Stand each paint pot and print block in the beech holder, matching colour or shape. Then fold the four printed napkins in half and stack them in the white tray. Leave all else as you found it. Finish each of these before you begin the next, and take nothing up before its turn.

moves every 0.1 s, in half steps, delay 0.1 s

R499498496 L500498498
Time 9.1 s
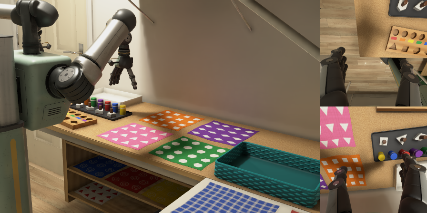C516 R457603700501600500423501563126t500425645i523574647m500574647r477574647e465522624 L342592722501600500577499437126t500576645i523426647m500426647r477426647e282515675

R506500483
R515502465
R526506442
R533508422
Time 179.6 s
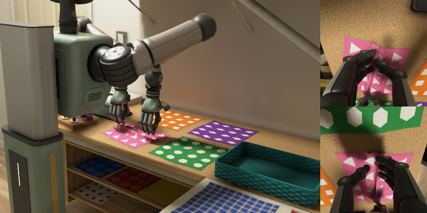C516 R494637624498600498439497421025t500479645i523519647m500522648r477521647e539523581 L458637652498600498561503579008t500511642i523491646m500486647r477491645e408533694

R493506497r500507500 L498506500500502498500i500489500m500493499
R493506497t500497500 L498506500t500506500
R493506497502502500500 L498506500502502500500m500498500
R496504499i500501500m500500499 L500506500502502500500
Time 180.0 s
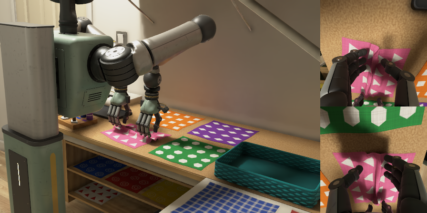C516 R493638623499600498438498421052t500464644i523533646m500534647r477533647e538524582 L458639652499600498562502578035t500527645i523475646m500474647r477475646e408534694

R496504499t500501500m500499500 L500506500
R493506497502502498500 L500506500502502498500
R493506497 L498506500
R495504497 L498506498
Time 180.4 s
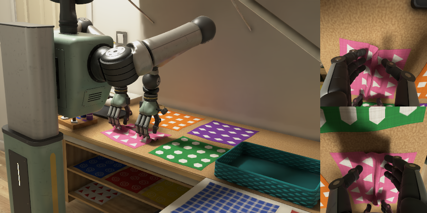C516 R492640623499600500437499422052t500464645i523534646m500534647r477533647e538525583 L459640653500600499563501578037t500528645i523474646m500474647r477474647e408535694

R496504499500502500500 L500504498
L500502500502502500500
R498500498 L500502500
R498500498
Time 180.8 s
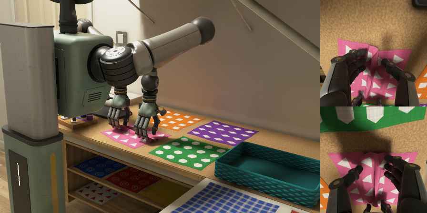C516 R491641623499600500436499423051t500465645i523534646m500534647r477534647e538526584 L459642653500600500564500577037t500528645i523474646m500474647r477474647e409536694

hold
L498498498
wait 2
R500500498 L500500498
R500504498 L500504498
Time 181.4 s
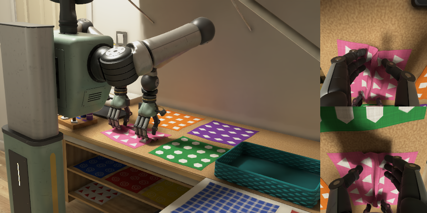C516 R491641623500600500436499423051t500465645i523534646m500534647r477534647e538526584 L459642653500600500564500577037t500528645i523474646m500474647r477474647e409536694

R500506498 L498506498
R498508498 L498508500
R498508498 L500508500
R500506498 L500508498
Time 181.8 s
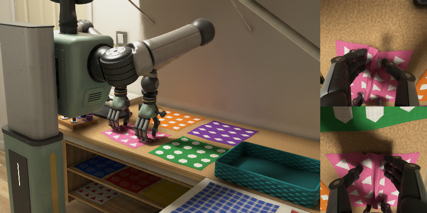C516 R491643623499600500436499423051t500465645i523534646m500534647r477534647e538527585 L459644653500600500564500577037t500528645i523474646m500474647r477474647e409537694

R500504498
R498504498 L498502498
hold
hold
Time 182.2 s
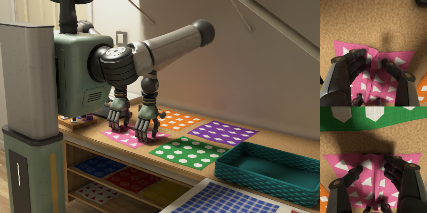C516 R491644623499600500436499423051t500465645i523533646m500533647r477533647e538528585 L459645653500600500564500577037t500528645i523474646m500474647r477474646e410538694

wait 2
Rt500501500i500499500m500498500r500498500 Lt500499500i500501500m500501500r500501500
Rt500505500i500495500m500495500r500495500 Lt500495500i500505500m500505500r500505500
R500500498t500508500i500492500m500491500r500491500 Lt500492500i500508500m500508500r500508500
Rt500511500i500489500m500489500r500489500 Lt500490500i500504500m500505500r500505500
Rt500512500i500488500m500488500r500488500 Lt500496500i500505500m500505500r500505500
Rt500511500i500494500m500494500r500495500 Lt500496500i500505500m500505500r500505500
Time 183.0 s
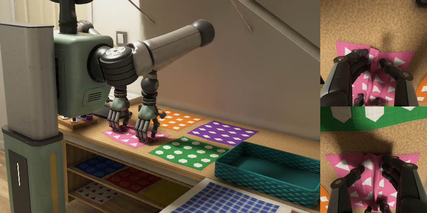C516 R491644623499600500436499423039t500470645i523527646m500527647r477526647e538528585 L458645653500600500564500577025t500522645i523479646m500479647r477479646e410538694

Rt500505500i500495500m500494500r500495500
Ri500499500m500499499r500499500 Lt500495499i500502499m500502499r500502499
Rt500505498i500497499m500495498r500496499 Lt500490497i500504499m500504499r500504499
Rt500510497i500495499m500493498r500494498 Lt500487495i500506498m500506498r500505498
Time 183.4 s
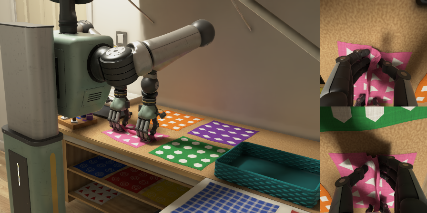C516 R491644623499600500436499423025t500478645i523520646m500521647r477519647e538528585 L458645653500600500564500577017t500518645i523482646m500483647r477483646e410538694

Rt500513495i500493498m500493498r500493498 L500500498
Rm500494499 Lt500495498
Rt500507498i500495499r500496499 Lt500501501i500500501m500501500r500501500
Rt500492504i500503502m500504502r500504502 Lt500504503m500499501r500499501
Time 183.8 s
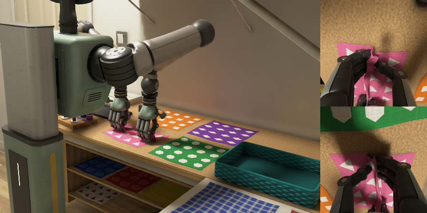C516 R491644623499600500436499423007t500489641i523514645m500514645r477513645e538528585 L459645653500600500564500577001t500507641i523488645m500488645r477488645e410538694

Rm500505502r500505502 Lt500504503i500498501
Lt500504502
Ri500503501 Lr500499501
Ri500503501 Lt500502501m500499501
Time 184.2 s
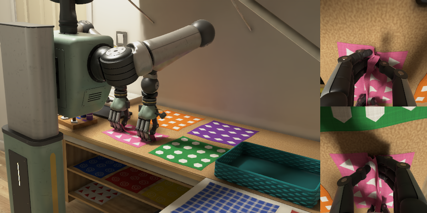C516 R491644623499600500436499423016t500483644i523515646m500516646r477516646e538528585 L459645653500600500564500577006t500511643i523487646m500487646r477487645e410538694

Ri500503501 Lt500502501i500499501
Rt500499501i500501501m500499500r500499500
Rt500503500i500497500m500496500r500496500 Lt500497499i500501500m500501500r500501500
Rt500504500i500495500m500495500r500495500 Lt500493497i500503499m500504499r500504499
Rt500504500i500495500m500495500r500495500 Lt500489495i500505498m500506498r500506498
Rt500504500i500495500m500495500r500495500 Lt500491496
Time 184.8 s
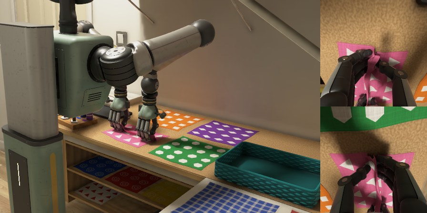C516 R491644623500600500436500423011t500485645i523514647m500513647r477513647e538528585 L459645653500600500564500577002t500509643i523488645m500489646r477489646e410538694

Rt500505500i500495500m500495500r500495500 Li500504499r500504499
Rt500505500i500494500m500495500r500495500
Rt500505500i500494500m500495500r500495500 Lt500494498
R500500500t500505500i500494499m500495500r500495500 Lm500505499
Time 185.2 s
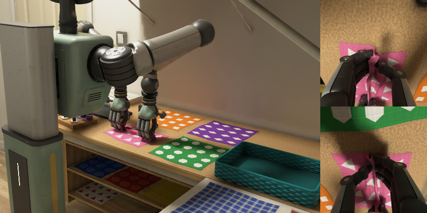C516 R491644623499600500436499423002t500489645i523510647m500508647r477507647e538528585 L459645653500600500564500577000t500507642i523492644m500489646r477493644e410538694

Rt500505500i500498499m500494500r500494500 Li500501500
Rt500506499m500493499 Lt500493497i500502500m500506498r500501500
Rt500504498i500498499m500496498r500498499
Rt500509496i500494499m500493497r500496498 Lm500507498
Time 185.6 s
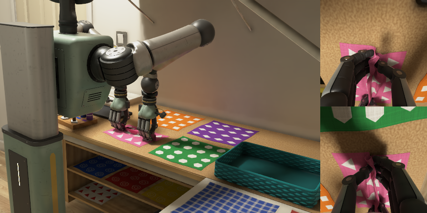C516 R491643623499600500436499423000t500490646i523507646m500508648r477503647e538528585 L459645653500600500564500577000t500506642i523493644m500489646r477494644e410538694

Rt500514494i500492498m500490496r500494497 Lr500502500
Rt500515493i500493498m500489496r500493497
Ri500495498
Rr500496498 Li500501500
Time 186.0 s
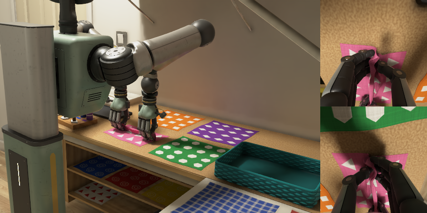C516 R491643623499600500436499423000t500491646i523500645m500509648r477499646e538528585 L459645653500600500564500577000t500506642i523494644m500489646r477495645e410538694

Lt500492497
hold
hold
Li500502499m500508497
Lr500501499
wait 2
R498498498 L498496498r500501500
R498494498 L498492498
R500488498 L500486500
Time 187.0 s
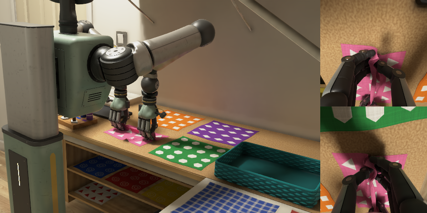C516 R491643623499600500436499423000t500491646i523499645m500509648r477499645e538528585 L459644653500600500564500577000t500506643i523495644m500488646r477495644e410538694

R500482498t500515493m500488495 L500482500
R498480498 L498482498
R498480500 L498482498t500492496
R500482500 L500482498
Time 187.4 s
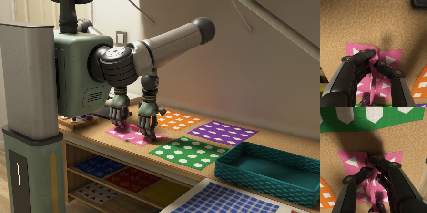C516 R491640623499600500436500423000t500492646i523498644m500509648r477499645e538526584 L459641653500600500564500577000t500506643i523495644m500488646r477496644e409536694

R500484498 L500482498
R500484498 L500484498
R500484498 L498486500
R498488498 L498488500
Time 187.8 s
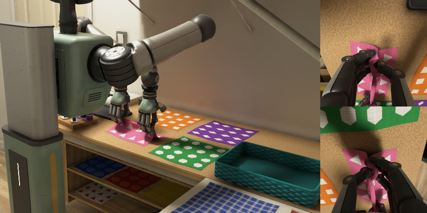C516 R491636623500600500436500423000t500492645i523498644m500509648r477498645e538524582 L459637653500600500564500577000t500506643i523495644m500488646r477496644e408534694

R498492498 L500492498
L500496498
hold
hold
R500488500 L498488500502500500500
